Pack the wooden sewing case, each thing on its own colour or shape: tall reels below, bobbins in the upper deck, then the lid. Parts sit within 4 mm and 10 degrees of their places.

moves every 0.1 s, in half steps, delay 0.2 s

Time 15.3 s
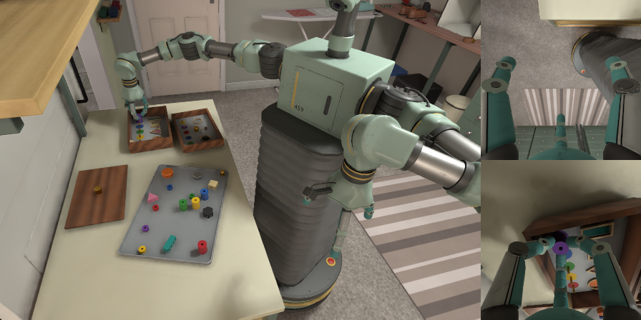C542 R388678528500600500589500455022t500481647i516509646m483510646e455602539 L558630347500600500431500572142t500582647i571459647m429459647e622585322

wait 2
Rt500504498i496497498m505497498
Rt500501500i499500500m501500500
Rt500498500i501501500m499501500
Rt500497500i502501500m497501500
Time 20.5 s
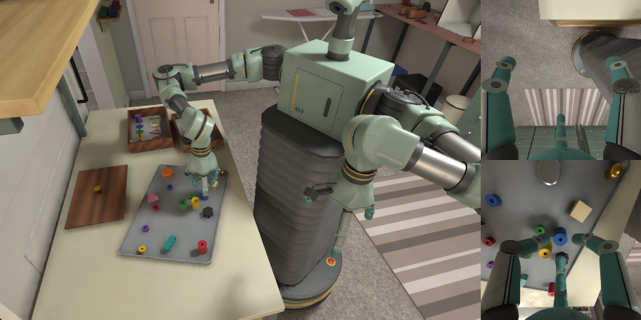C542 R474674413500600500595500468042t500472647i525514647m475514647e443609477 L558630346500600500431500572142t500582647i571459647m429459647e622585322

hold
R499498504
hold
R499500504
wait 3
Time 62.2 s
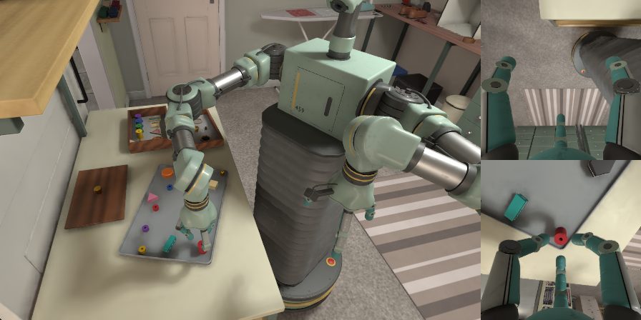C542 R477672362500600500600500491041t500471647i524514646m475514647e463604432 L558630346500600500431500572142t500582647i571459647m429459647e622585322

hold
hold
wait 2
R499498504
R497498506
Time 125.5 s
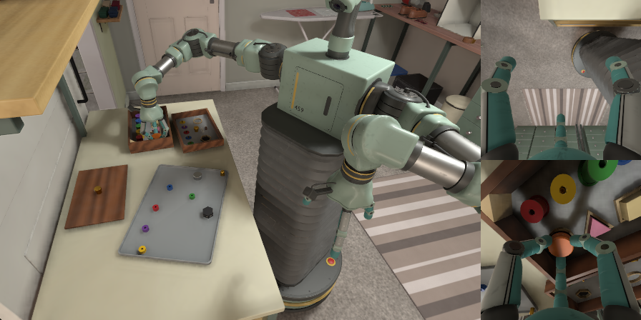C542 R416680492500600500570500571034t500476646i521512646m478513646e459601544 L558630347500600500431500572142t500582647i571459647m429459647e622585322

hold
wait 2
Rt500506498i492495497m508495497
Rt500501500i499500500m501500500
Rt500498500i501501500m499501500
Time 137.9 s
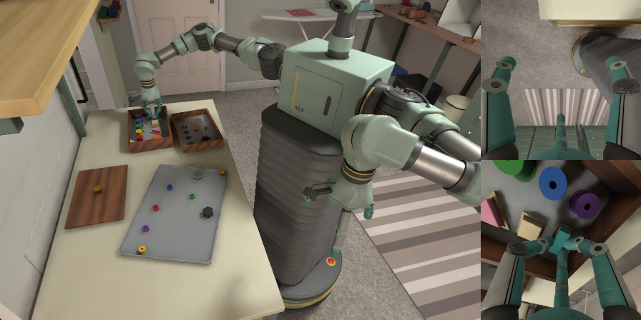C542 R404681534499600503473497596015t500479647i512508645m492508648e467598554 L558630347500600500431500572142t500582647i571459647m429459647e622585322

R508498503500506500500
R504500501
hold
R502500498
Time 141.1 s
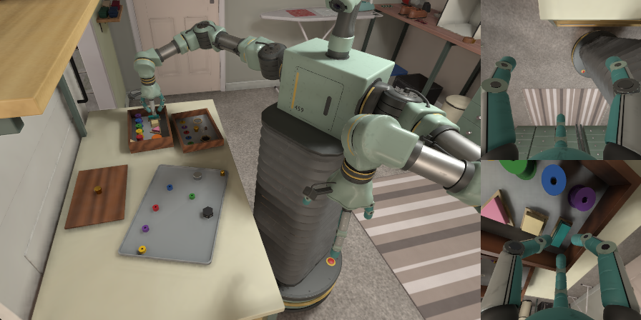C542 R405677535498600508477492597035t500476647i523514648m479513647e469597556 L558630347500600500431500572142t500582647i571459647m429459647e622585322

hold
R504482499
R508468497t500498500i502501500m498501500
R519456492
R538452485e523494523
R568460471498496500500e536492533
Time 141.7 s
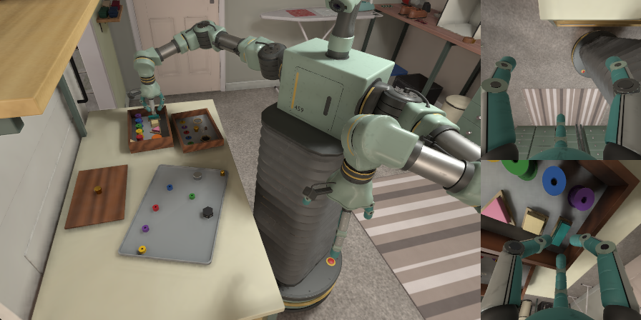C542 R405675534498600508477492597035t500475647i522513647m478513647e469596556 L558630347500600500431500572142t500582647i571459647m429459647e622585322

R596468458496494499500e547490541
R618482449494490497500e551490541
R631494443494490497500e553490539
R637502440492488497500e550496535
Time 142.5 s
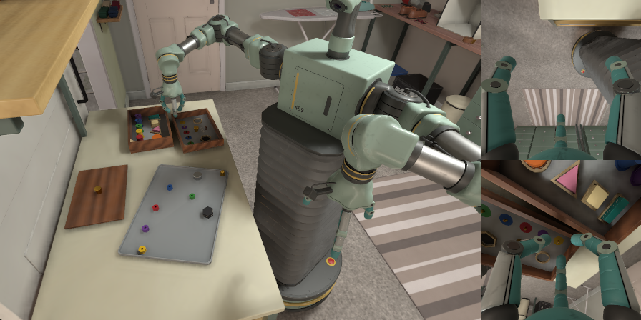C542 R434669521498600504469496595038t500474647i523514647m477514647e484593567 L558630347500600500431500572142t500582647i571459647m429459647e622585322

R588526461494494497500
R556526477
R530522490498498498500
R513514496
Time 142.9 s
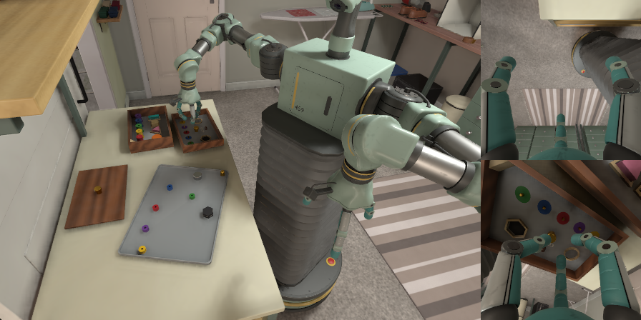C542 R452672513499600501464499593038t500474647i523514647m477514647e488592570 L558630347500600500431500572142t500582647i571459647m429459647e622585322

hold
hold
hold
hold
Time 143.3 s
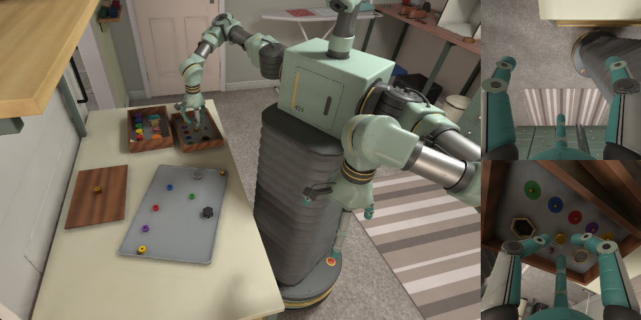C542 R456675511500600500463500593038t500474647i523514647m477514647e487593570 L558630347500600500431500572142t500582647i571459647m429459647e622585322

R502500502
R502504502
R502508502
R502510500
R502512500
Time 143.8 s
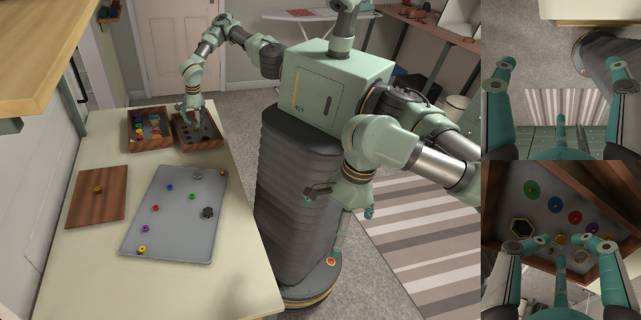C542 R456676511500600500463500593038t500474647i523514647m477514647e487593570 L558630347500600500431500572142t500582647i571459647m429459647e622585322

R502512500e494510497
R502512500
R502512500
R502512500
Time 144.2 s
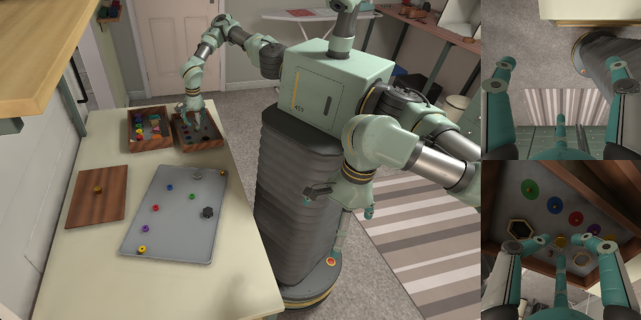C542 R456678511500600500464500593038t500474647i523514647m477514647e486593569 L558630347500600500431500572142t500582647i571459647m429459647e622585322

R502512500
R502512500
R502512500
R502512500
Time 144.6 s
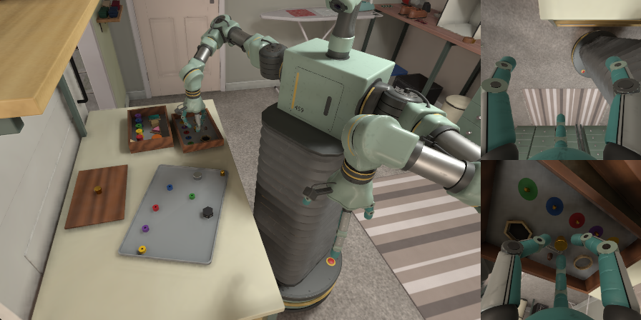C542 R456681511500600500463500593038t500474647i523514647m477514647e486594569 L558630347500600500431500572142t500582647i571459647m429459647e622585322

R502510500
R502508500
hold
hold
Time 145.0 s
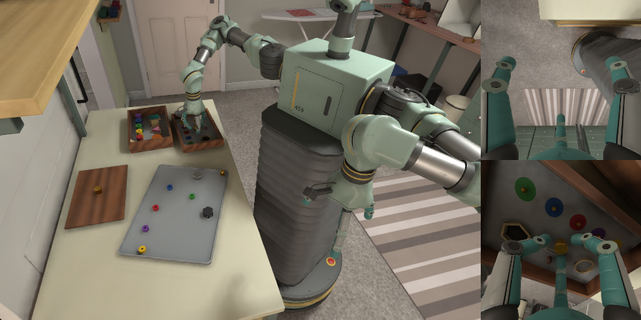C542 R456683511500600500463500593038t500474647i523514647m477514647e485594568 L558630347500600500431500572142t500582647i571459647m429459647e622585322

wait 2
Rt500506500i495497500m505497500
hold
Rt500506500i495497500m505497500
Rt500506500i495497500m505497500
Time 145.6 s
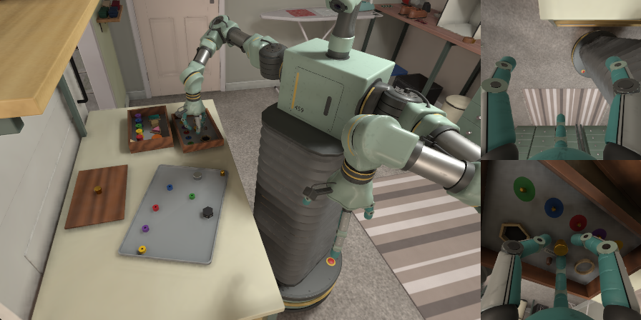C542 R456683511500600500463500593036t500475647i522513647m478513647e485595568 L558630347500600500431500572142t500582647i571459647m429459647e622585322

Rt500505500i495497500m505497500
Rt500506500i495497500m505497500
Rt500502499i499499499m501499499
Rt500508496i490494494m510494494
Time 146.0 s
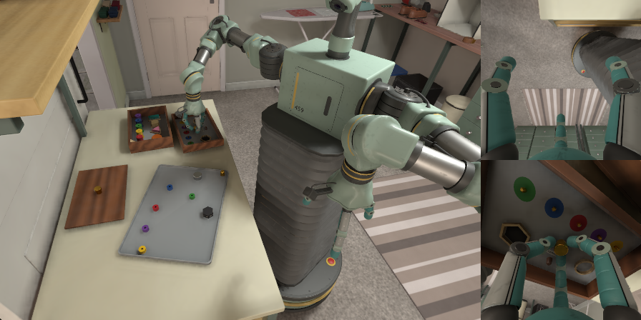C542 R456683511500600500463500593021t500482647i516510647m484510647e485595568 L558630347500600500431500572142t500582647i571459647m429459647e622585322

Rt500515492i481488488m519489488
Rt500520489i476485484m524485484
R502492500
R502484500i477487485m523487485
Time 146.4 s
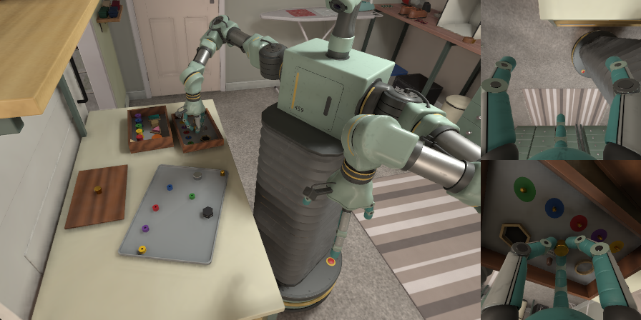C542 R456684511500600500463500593017t500484647i515509646m486509646e485595568 L558630347500600500431500572142t500582647i571459647m429459647e622585322

R502470500
R502454500
R500434500
R496410499
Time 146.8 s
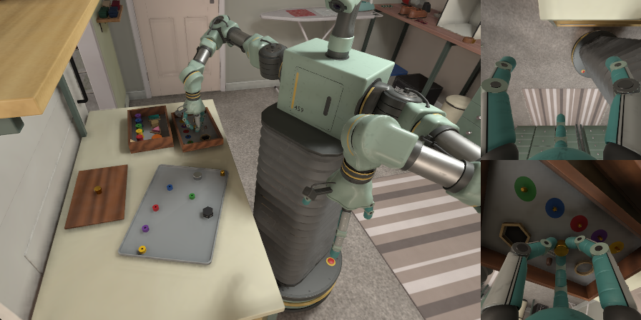C542 R456682511500600500463500593017t500484646i514509646m486508646e485594568 L558630347500600500431500572142t500582647i571459647m429459647e622585322

R486398498500502500500e515494508
R474396499
R460408499500502500500
R446422499500502500500
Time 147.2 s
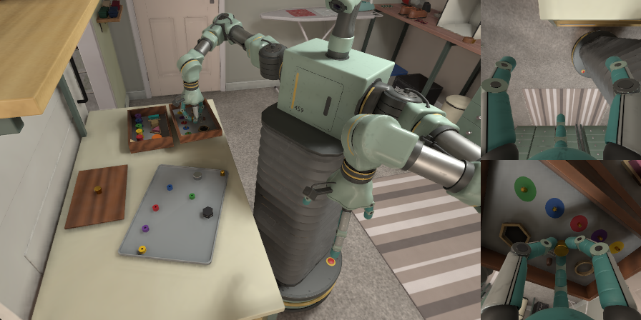C542 R454669511500600500464500593017t500484646i514509646m486508646e488592570 L558630347500600500431500572142t500582647i571459647m429459647e622585322

R430442497
R414462496500504500500
R402480497
R393496498500504500500
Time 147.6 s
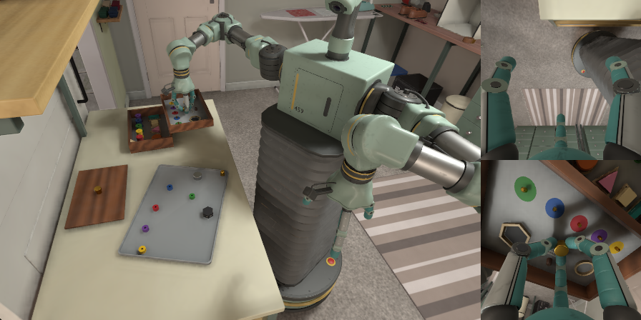C542 R445658511500600500465500594017t500485646i514509646m486508646e486592569 L558630347500600500431500572142t500582647i571459647m429459647e622585322

R387506497500504502500 L504498501
R385514497500504502500
R387516497
R391520498
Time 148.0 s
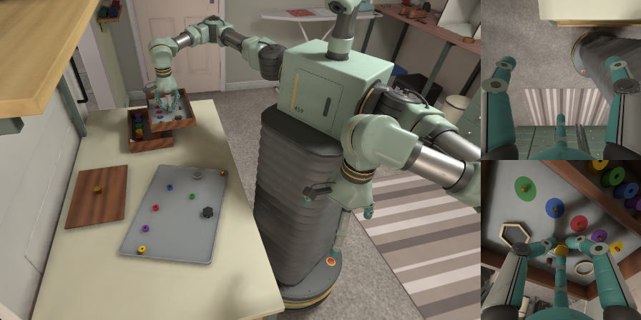C542 R427658511501600500467500594017t500485646i514509646m486508646e477593563 L557630347500600500431500572142t500582647i571459647m429459647e622585322

R405524499502502502500
R424526498
R448524499
R472520500e477506475
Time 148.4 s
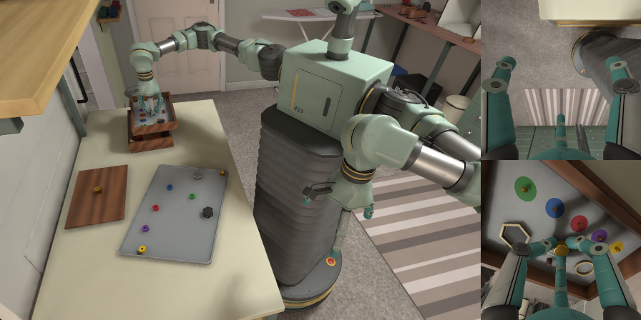C542 R410663510501600500468500595017t500485646i514509646m486508646e467597554 L558630347500600500431500572142t500582647i571459647m429459647e622585322

R488512500e488502484
R498504500e493498491
hold
hold
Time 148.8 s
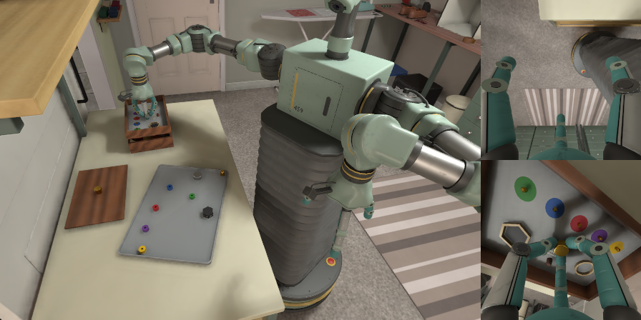C542 R404667510500600500469500595017t500485646i514509646m486508646e463598549 L558630347500600500431500572142t500582647i571459647m429459647e622585322

hold
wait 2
R504496501
R504500501498500500500
R504504501
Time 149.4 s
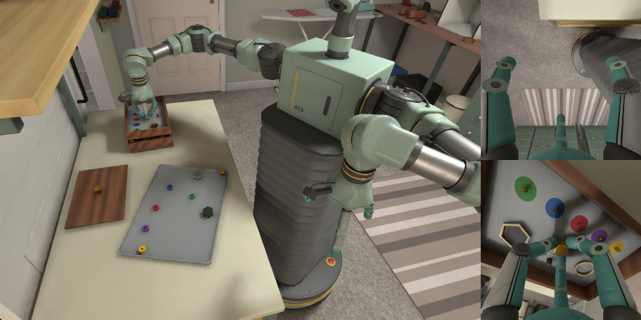C542 R404667510500600500469500595017t500485646i514509646m486508646e463598549 L558630347500600500431500572142t500582647i571459647m429459647e622585322

R504506501498500498500
R504506499i477486484
R504506499
R504504499
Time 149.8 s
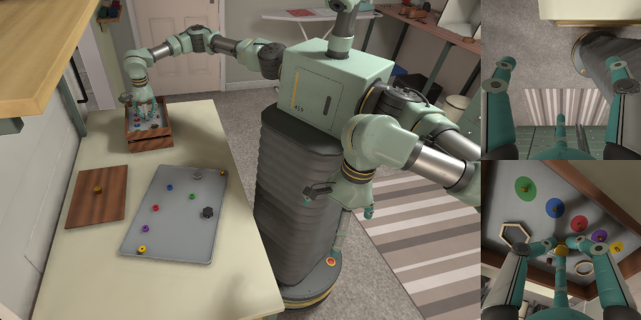C542 R404669510500600500469500595017t500485646i514509646m486508646e463598549 L558630347500600500431500572142t500582647i571459647m429459647e622585322

R504504501
R504504501
R502504500
hold
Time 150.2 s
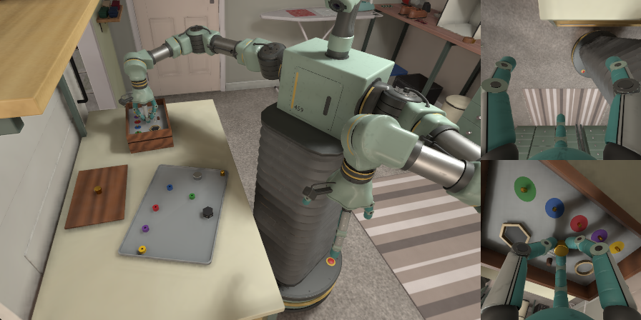C542 R404671510501600499468501595017t500484646i514509646m486508646e462599549 L558630347500600500431500572142t500582647i571459647m429459647e622585322

hold
R504496501
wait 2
R504500501t500514493i483489490m518490490
Rt500505498i494496497m506497497
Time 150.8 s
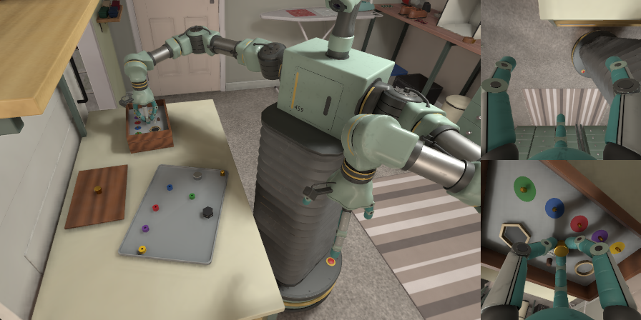C542 R404672510501600499468501595016t500485646i514508646m486508646e462599548 L558630347500600500431500572142t500582647i571459647m429459647e622585322

Rt500499500i501500500m499500500
Rt500498500i502501500m498501500
Rt500497500i502501500m498501500
Rt500496500i503502500m497502500
Ri503502500m497502500
Rt500497500i503502500m497502500
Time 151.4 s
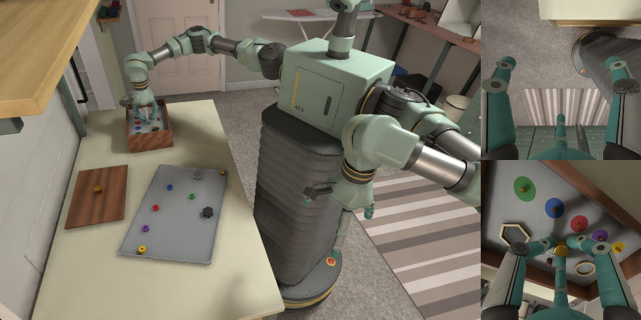C542 R404672510501600499469501595022t500482646i516510646m484510646e462599548 L558630347500600500431500572142t500582647i571459647m429459647e622585322

R502498500t500494500i505503500m495503500
R502496500t500492501i507504501m493504501
R502492500t500492500i507504501m493504501
R502486500t500494500i506503501m494503501
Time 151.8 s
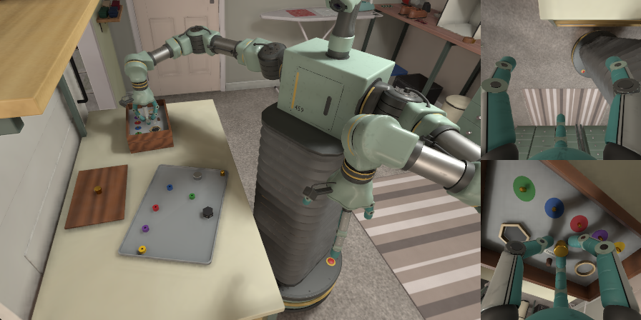C542 R404672510501600499469501595030t500477646i520512645m480512646e462599548 L558630347500600500431500572142t500582647i571459647m429459647e622585322

R502480498t500499500i503501501m498501500
R504470499t500502500i499499500m502499500
R504460497i497498500m503498500
R506454485t500502500i496498499m504498499
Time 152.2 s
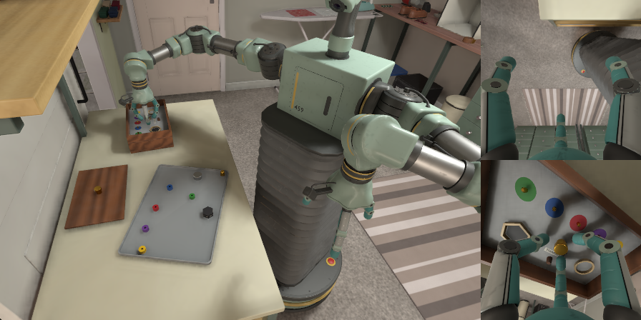C542 R404671510501600499468501595043t500471646i526515647m474515647e462599548 L558630347500600500431500572142t500582647i571459647m429459647e622585322

R511452465t500508497i488493495m511493495
R515456433500502500500t500502500i497498499m503498499
R523464404500504500500t500506498i492496497m508495497
R526476380500506500500t500497502i505503503m495503503e461506448
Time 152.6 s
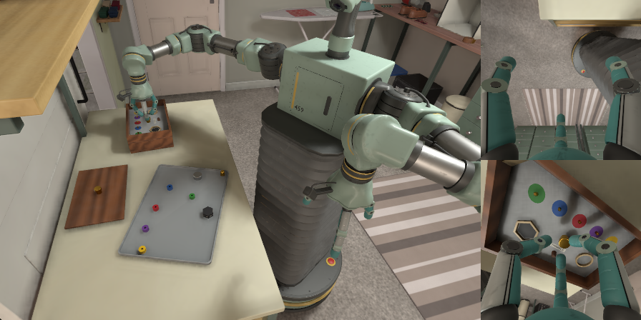C542 R405664507501600499469501595027t500477645i518510644m482510644e462598548 L558630347500600500431500572142t500582647i571459647m429459647e622585322

R530486367500508500500e454508435
R531492361500510500500
R533496359500512500500
R533496359500512500500
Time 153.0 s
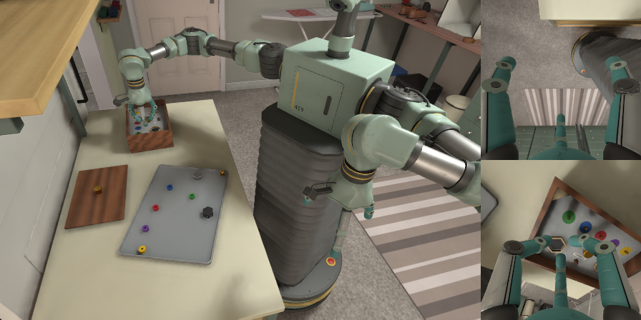C542 R409661488501600499472501596033t500475646i521512646m479512646e457599542 L558630347500600500431500572142t500582647i571459647m429459647e622584322

R533498359500512502500
R531498359500512502500
R533498359500512500500
R531498359500514500500
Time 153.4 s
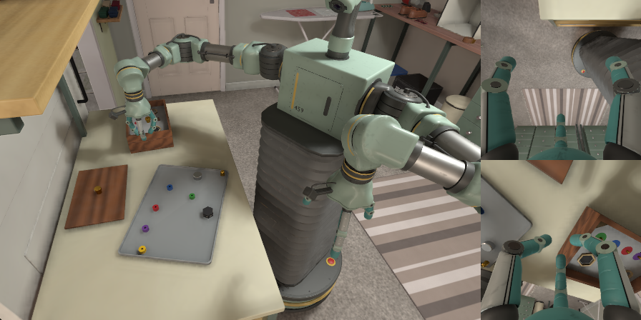C542 R413661466501600500478500598035t500475647i522513647m478513647e450601529 L558630347500600500431500572142t500582647i571459647m429459647e622585322

R533498357500514500500
R531500357500514502500
R531500359500514502500
R533500359500514500500
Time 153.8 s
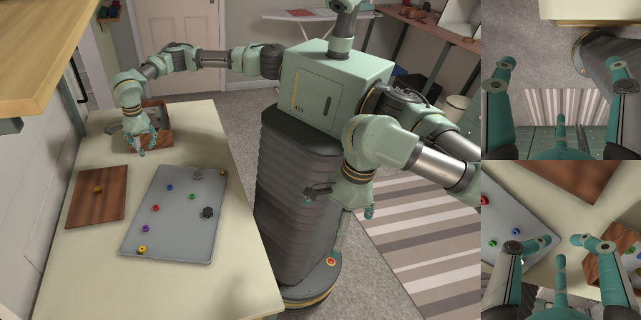C542 R418661443501600500486500599035t500475647i522513647m478513647e444603511 L558630347500600500431500572142t500582647i571459647m429459647e622585322

R533498359500512500500
R533498359500512500500
R531500359500512502500
R531502361500512502500
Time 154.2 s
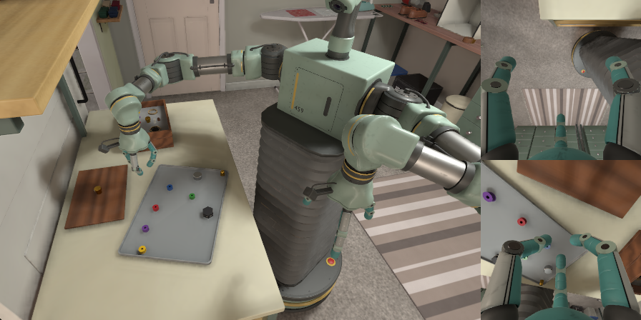C542 R422661420501600500493500600035t500475647i522513647m478513647e441605491 L558630346500600500431500572142t500582647i571459647m429459647e622585322

R531506363500510502500
R529516373498508502500
R527528387498508500500
R522544408
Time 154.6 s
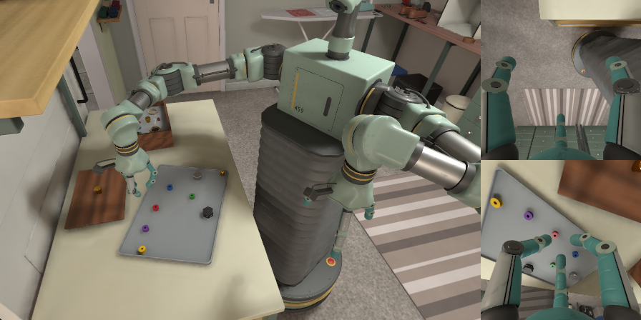C542 R427662398500600501499499600035t500475647i522513647m478513647e444605469 L558630346500600500431500572142t500582647i571459647m429459647e622585322

R518558430500506500500
R512568453
R508570473
R504556488
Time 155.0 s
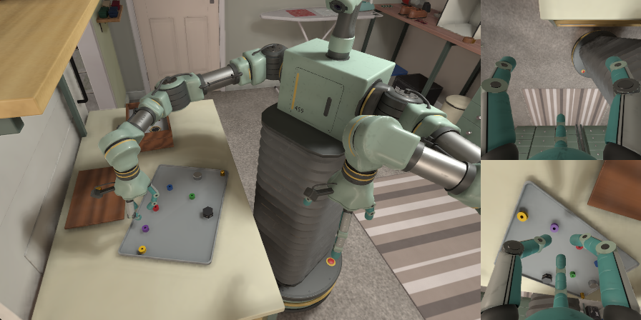C542 R430670382501600501503499600035t500475647i522513647m478513647e451608451 L558630346500600500431500572142t500582647i571459647m429459647e622585322

R502538498
hold
hold
hold
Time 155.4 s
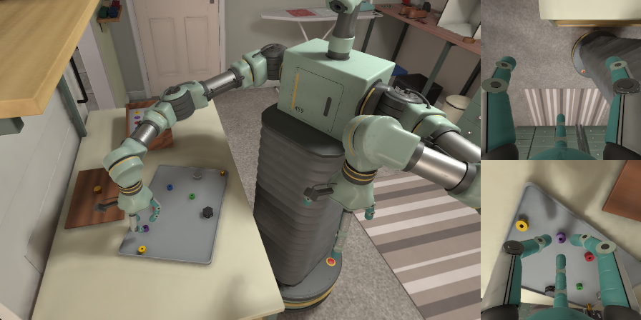C542 R430679380500600501503499600035t500475647i522513647m478513647e454613446 L558630346500600500431500572142t500582647i571459647m429459647e622585322

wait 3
R499498506
hold
R499498506
hold
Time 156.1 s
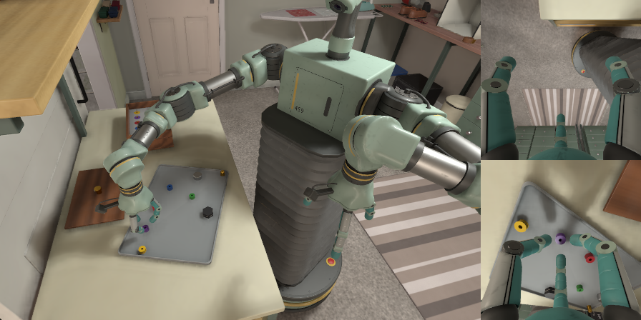C542 R430679380500600501503499600035t500475647i522513647m478513647e454614446 L558630346500600500431500572142t500582647i571459647m429459647e622585322

hold
R501500504
R501504504
R501508504
R501510504
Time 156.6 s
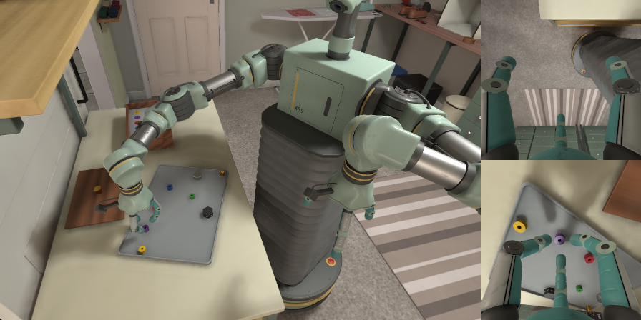C542 R430680380500600501503499600035t500475647i522513647m478513647e454614447 L558630346500600500431500572142t500582647i571459647m429459647e622585322

R502512502
R502512502
R502512502
R501512504
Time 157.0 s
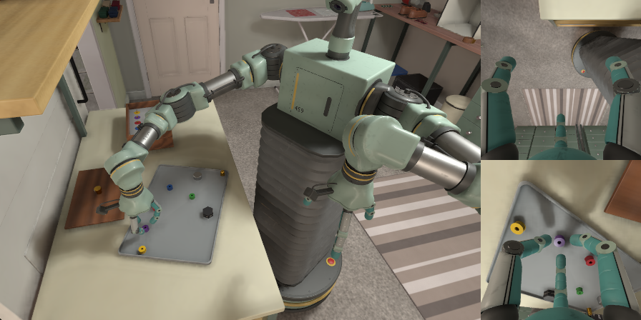C542 R430682380500600501503499600035t500475647i522513647m478513647e454615447 L558630346500600500431500572142t500582647i571459647m429459647e622585322

R501512504
R501512504
R502510502
hold
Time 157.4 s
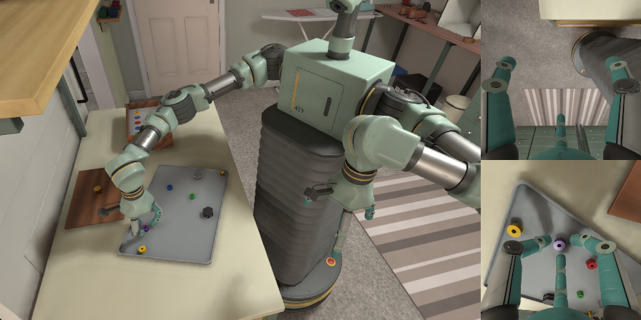C542 R430684380500600501503499600035t500475647i522513647m478513647e455617446 L558630346500600500431500572142t500582647i571459647m429459647e622585322

hold
hold
Rt500504500i497498500m503498500
R501498504t500505500i495497500m504497500
Rt500505500m505497500
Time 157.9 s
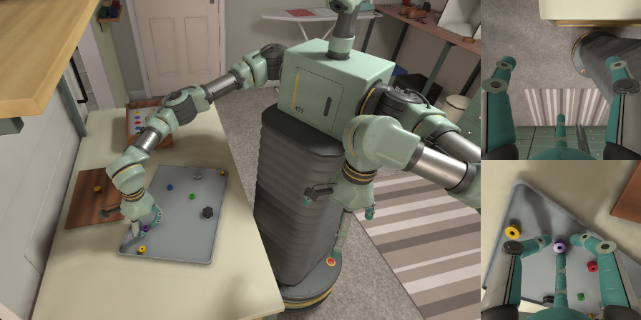C542 R430685380500600501503499600035t500475647i522513647m478513647e455617446 L558630346500600500431500572142t500582647i571459647m429459647e622585322

Rt500505500i495497500m505497500
Rt500505500i495497500m505498500
Rt500505500i494497500m505497500
R504500503498500500500i494497499m505497500
